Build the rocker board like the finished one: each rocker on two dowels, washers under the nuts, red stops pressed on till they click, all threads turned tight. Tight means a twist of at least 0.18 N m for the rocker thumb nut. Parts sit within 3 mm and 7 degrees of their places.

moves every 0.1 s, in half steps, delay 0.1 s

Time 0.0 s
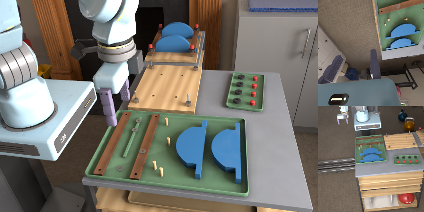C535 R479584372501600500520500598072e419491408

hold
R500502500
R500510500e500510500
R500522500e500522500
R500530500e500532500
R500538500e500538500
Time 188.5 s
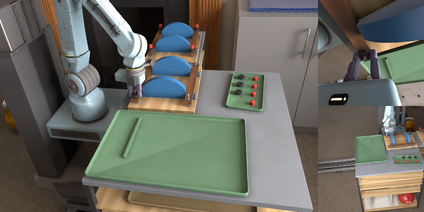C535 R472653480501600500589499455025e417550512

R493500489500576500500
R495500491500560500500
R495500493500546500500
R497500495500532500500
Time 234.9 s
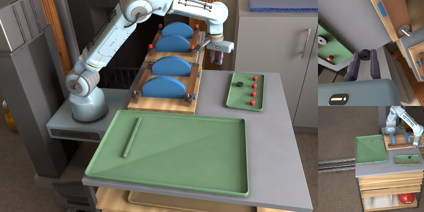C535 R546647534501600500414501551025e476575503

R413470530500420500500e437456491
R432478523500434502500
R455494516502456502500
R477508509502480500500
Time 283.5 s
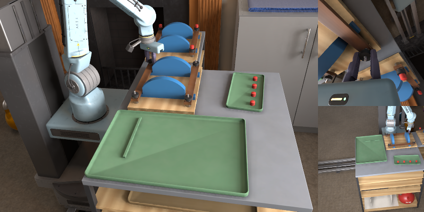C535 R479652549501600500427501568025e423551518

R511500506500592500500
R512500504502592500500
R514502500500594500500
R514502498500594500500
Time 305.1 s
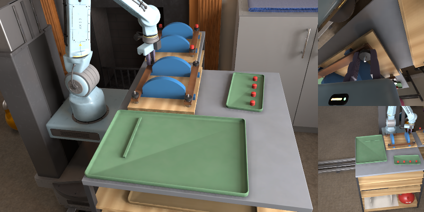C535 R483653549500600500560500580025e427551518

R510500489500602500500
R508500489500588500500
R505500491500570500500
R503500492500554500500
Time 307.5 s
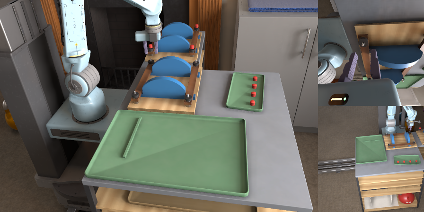C535 R488638545501600500600499498033e419551519

R570482445500472500500
R579504439500458500500
R584518435500458500500
R584522435498462500500
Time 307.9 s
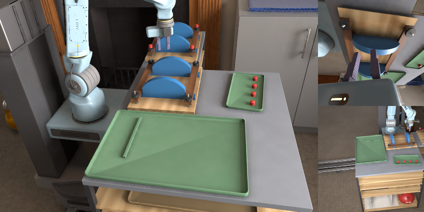C535 R502632534500600501598500518026e429552515

R584526433498464500500
R584526433500466498500
R584524435500466498500
R584524435500466500500e574540448
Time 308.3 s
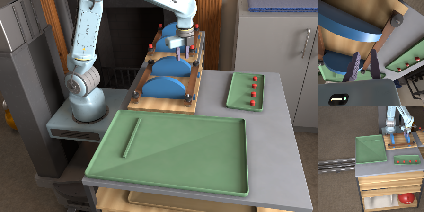C535 R521637520500600500589500545026e446557506

R584526435500466500500
R584526433500466498500
R584524437498466498500
R584524435498466500500
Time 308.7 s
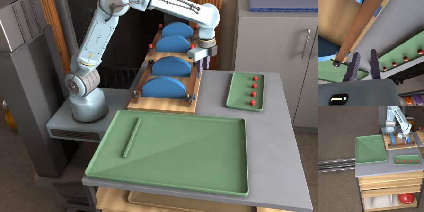C535 R539642505500600500575500567026e462567495

R584524435500466500500
R584524435500466498500
R584524435500466498500
R581524439500466500500
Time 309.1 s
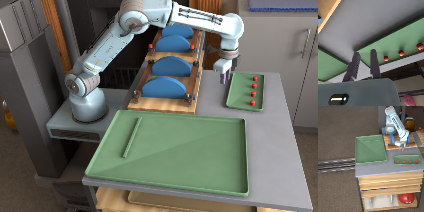C535 R558647491500600500555500584026e478581488

R572522446498470500500
R561518454498474498500
R547516468500480498500
R529522478500490500500
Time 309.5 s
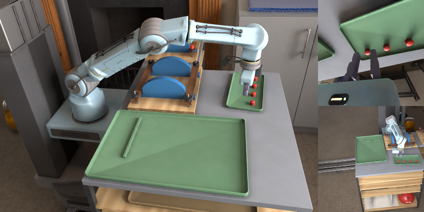C535 R573652479500600500534500594026e492599486

R515520492500496500500
R505508497
hold
hold
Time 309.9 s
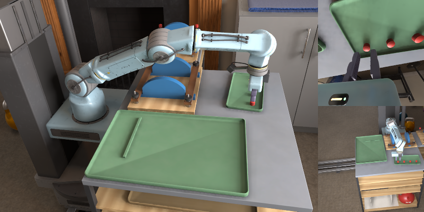C535 R578656476500600500529500596026e497607486

hold
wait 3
R500504500
R500506500
R500512500
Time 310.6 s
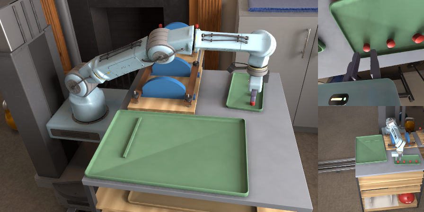C535 R578656476500600500529500596026e497607486

R500518500
R500524498
R498524498
R498516498
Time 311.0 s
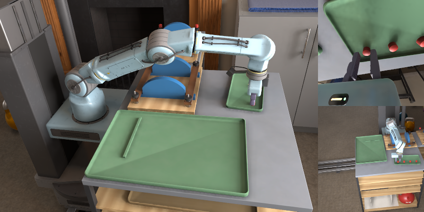C535 R578660475500600500530500596026e497607485

hold
R500500500
R500500500498500500474
hold
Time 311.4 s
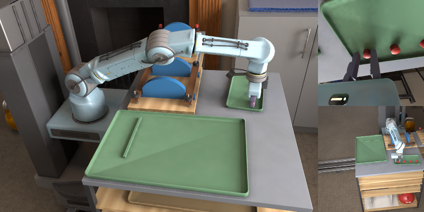C535 R577662475500600500530500596026e496607484

hold
hold
hold
hold
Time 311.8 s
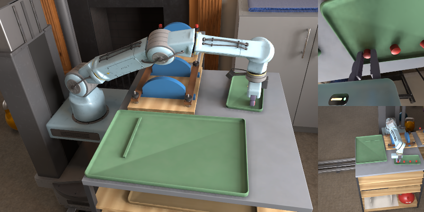C535 R577662475500600499530501596017e496607485

hold
hold
R498480500
R492462501
R471458502500498500500e470458486
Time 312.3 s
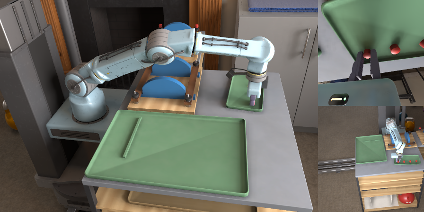C535 R577660475500600499530501596017e496606485

R447468503
R427472504502498500500
R414476506
R404474504500498500500
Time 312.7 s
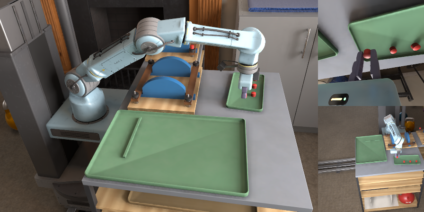C535 R567652476500600500528500596017e486593481

R396472507500496500500
R394472507500496500500
R394474507500496502500
R394474507502496502500e408440511
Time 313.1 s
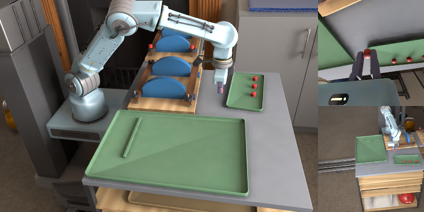C535 R545647477501600499526500596017e465574479

R396472507
R394472507500496500500
R394472509500496500500
R394472507
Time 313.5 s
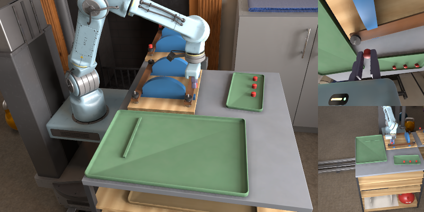C535 R521641479501600500524500597017e445561485

R396472505502496502500
R396472507
R396472507500496500500
R402476506500496500500
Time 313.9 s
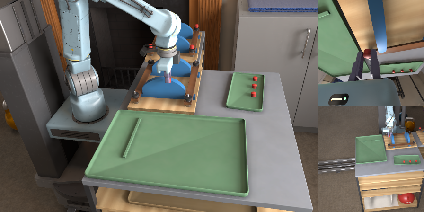C535 R498635480501600500522500598017e426552501

R410482505502496502500
R427496504502496502500
R443510504
R461528503
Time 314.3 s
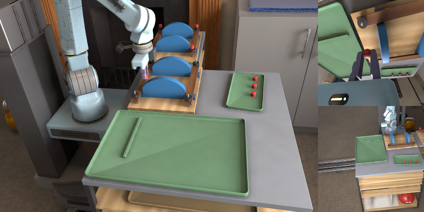C535 R479632482501600500519500598017e414550521

R473540502
R484544500
R492540501
R498526500
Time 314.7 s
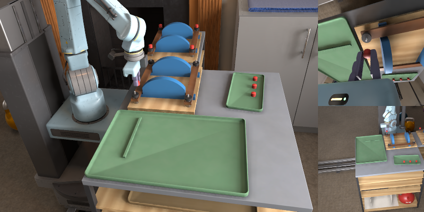C535 R472640482500600501519499598017e413551523

R500510500
hold
hold
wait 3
R494502501
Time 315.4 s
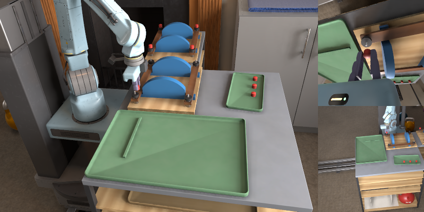C535 R472643482500600500519500598017e414550522

R486502502498500500500
R486504502
R490504501
R494506499
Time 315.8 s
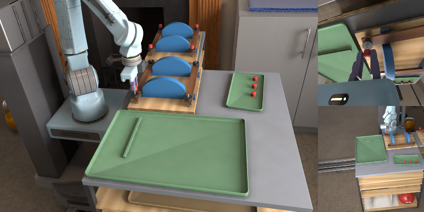C535 R469644482500600499519500598017e413551524

R496508501
R500510500
R502508498
R502508500
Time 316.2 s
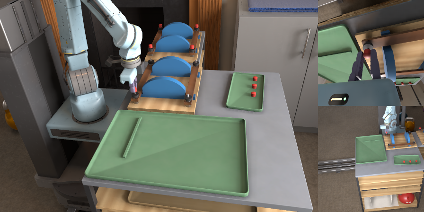C535 R469646482500600500519500598017e413551523

R500506500
R500506500
hold
hold
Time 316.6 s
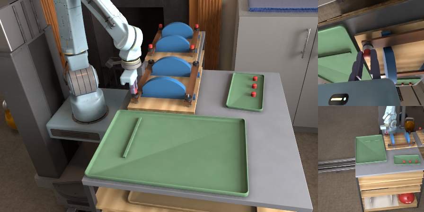C535 R469647482500600500519500598017e414550522

hold
R500506500
R500514500
R500516500
R500518500
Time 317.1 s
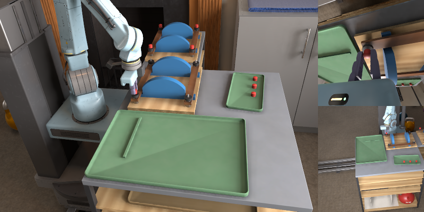C535 R469648482501600499519501598017e414550521

R498522500
R498524500
R498522500
hold
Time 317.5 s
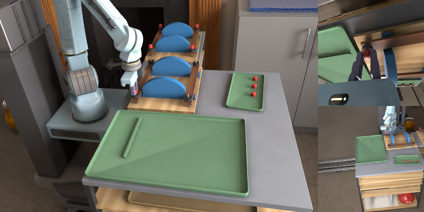C535 R469649482501600499519501598017e414550521

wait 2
R498508500
R498502500502500502510
R498500500500500500507
R500500498500500500500
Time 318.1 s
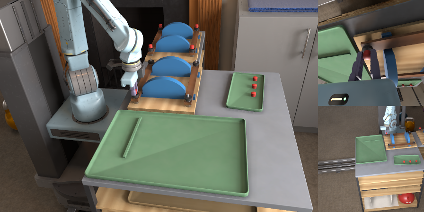C535 R469649483500600499519501598018e414551521

hold
R500500498
hold
hold
R500478502e497500524
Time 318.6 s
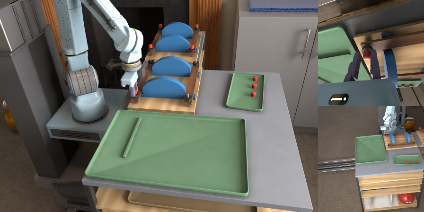C535 R469649483500600499519501598024e414550520

R503454505e490502541
R513434508
R529424510500500500503
R551436511500502500503
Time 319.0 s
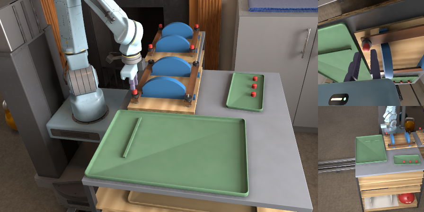C535 R470640484500600499519501598024e412551527

R569462510
R588490507502502500500
R600510506
R604522505500504500500
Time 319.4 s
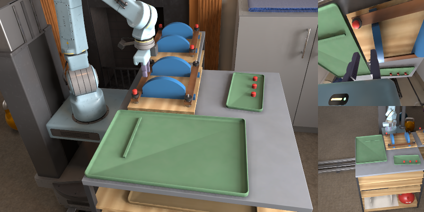C535 R485631486500600499520501598027e416550519

R602524505
R602524505500502498500
R602524505500502498500e585538415
R602526505500504500500
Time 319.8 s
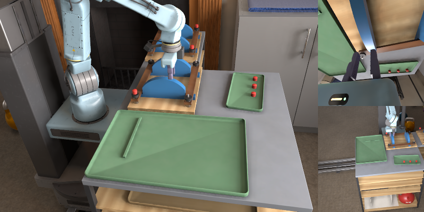C535 R507635487500600499522501598027e432555495

R603526503500504500500
R602524507
R602524505500502498500
R602526505500504498500
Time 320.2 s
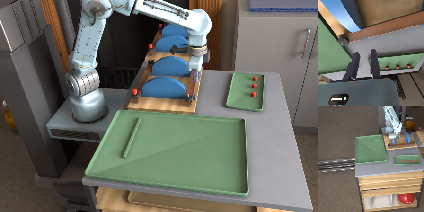C535 R530641488500600499524501597027e452565483

R602524505
R602524505500502500500
R601524502500502500500e590574507
R596524504500504498500e585578512
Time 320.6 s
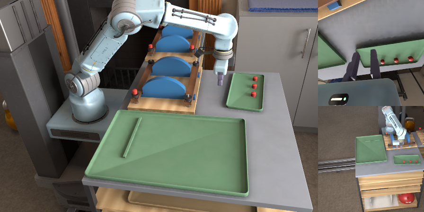C535 R552646489500600500526500596027e473579483

R592522503e581580524
R580518503e574578531
R568516502498502500500e564576533
R558516502
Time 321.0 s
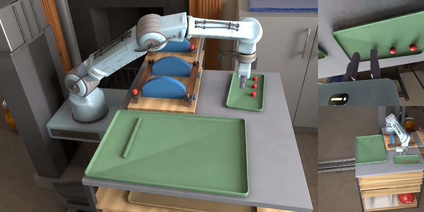C535 R572650490500600500528500596027e491596487

R542520502
R524522499
R510514499
hold
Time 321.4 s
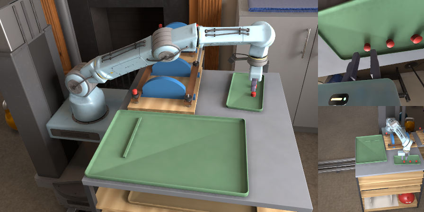C535 R582655490500600499529501596027e500610493

hold
hold
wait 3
R500502498
R500506498
